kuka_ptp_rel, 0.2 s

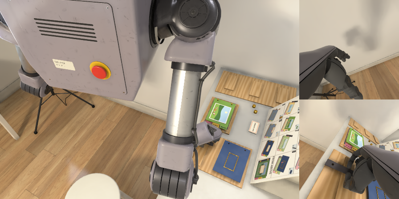R joints -44 1 100 -33 -24 50, 181 -307 752, 0 0 -100, 93 -37 0, 5, tips 16 30 109, 22 57 110, 5 44 68, -11 40 59, -27 38 54. L joints 0 21 100 19 -62 4, 487 386 893, 0 0 -100, -100 0 0, 96, tips 15 12 123, 26 -105 124, 5 -106 125, -16 -106 122, -40 -102 103. Torso joints 644. Base. Camera -405 -270 1619, 65 23 -73, 29 -96 -5

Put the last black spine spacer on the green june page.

R: PTP_REL {A1 -0.61, A2 -0.10, A3 1.77, A4 1.24, A5 -0.97, A6 -1.48}
R: GRIP(0.0)
R: SET_middle({middle_x 0.0, middle_y 0.0, middle_z -1.8})
R: SET_ring({ring_x -0.1, ring_y 0.2, ring_z -1.7})
R: SET_little({little_x 0.0, little_y 1.0, little_z -1.1})
